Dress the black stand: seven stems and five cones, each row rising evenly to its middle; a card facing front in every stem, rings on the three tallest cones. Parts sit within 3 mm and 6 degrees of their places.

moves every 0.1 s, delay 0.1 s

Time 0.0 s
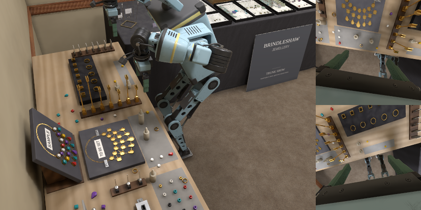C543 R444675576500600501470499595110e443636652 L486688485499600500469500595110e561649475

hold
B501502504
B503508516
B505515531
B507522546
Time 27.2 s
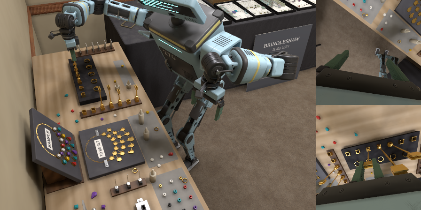C543 R390709561501600501464499593024e414662633 L550688442500600499432500574110e622649464

hold
hold
R500501500500500500516
R500498500
R501488500
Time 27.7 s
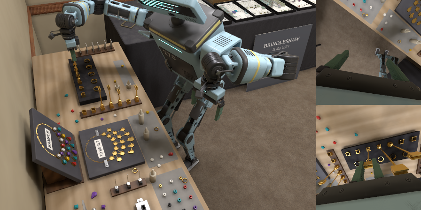C543 R390710561500600502464499593031e414662633 L550688442500600500432500574110e622649464

R502477498
R508476493
R516482486e502489490
R526493477e502489486
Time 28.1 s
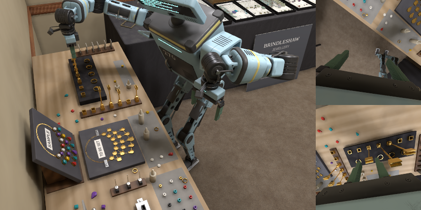C543 R392702559500600501464499593040e415660631 L550688442500600499432500574110e622649464

R534503470499500500500
R539508466
R539509466
R539511465
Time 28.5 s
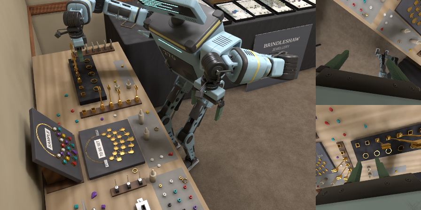C543 R407702546500600500464500593040e415656620 L550688442500600499432500574110e622649464

R538511465e504494468
R539510466
R539509466
R538510466
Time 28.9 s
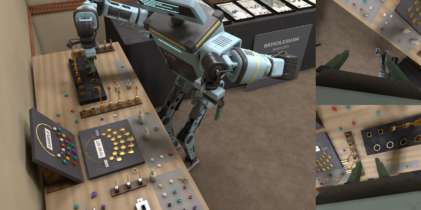C543 R424707531500600501464500593040e417655606 L550688442500600499432500574110e622649464

R537511467499500500500
R532511472
R524511479e509499475
R514513488e505501486
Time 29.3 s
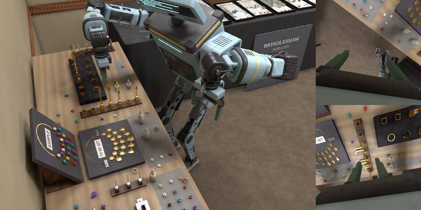C543 R438711519500600500464500593040e420655594 L550688442500600499432500574110e622649464

R505514495
R500512500
R500507500
hold
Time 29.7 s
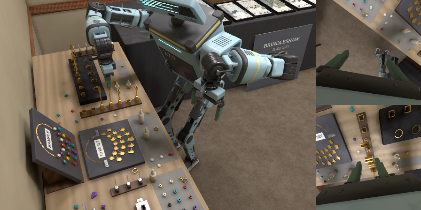C543 R441716516500600500464500593040e421657590 L550688442500600500432500574110e622649464

R500501500
hold
hold
hold
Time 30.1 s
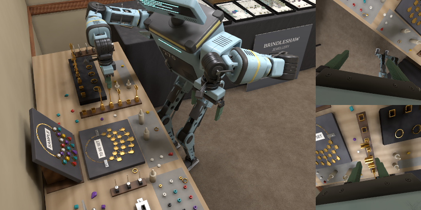C543 R441717516500600500464500593040e421657590 L550688442500600499432500574110e622649464

R500501500
R499508501501501500500
R499515501502501499500
R499517501
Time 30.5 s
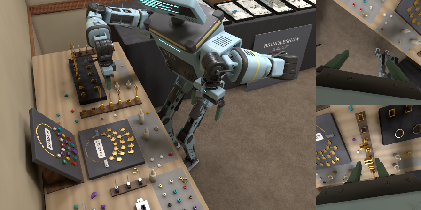C543 R441720516500600501465499594040e421659590 L550688442500600499432500574110e622649464

R500513500
R500507500
R500502500
hold
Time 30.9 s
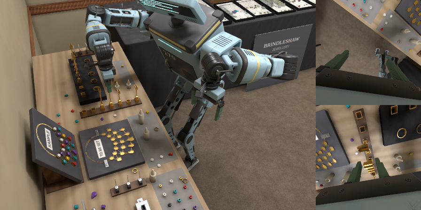C543 R441724516501600501465499594040e420661590 L550688442500600500432500574110e622649464

R500500500500500500460
hold
hold
hold
hold
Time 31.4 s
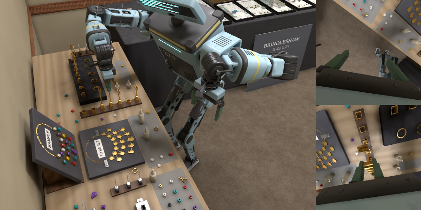C543 R441724516501600501465499594024e420661590 L550688442500600500432500574110e622649464

hold
R500487501
R498475503
R493472512
R486477523
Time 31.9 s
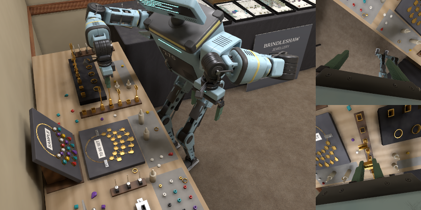C543 R440716518501600501465499594024e420657593 L550688442500600500432500574110e622649464

R478483534500500501500e491492537
R473489542e490495546
R472493546e491499549
R472494546500500500500
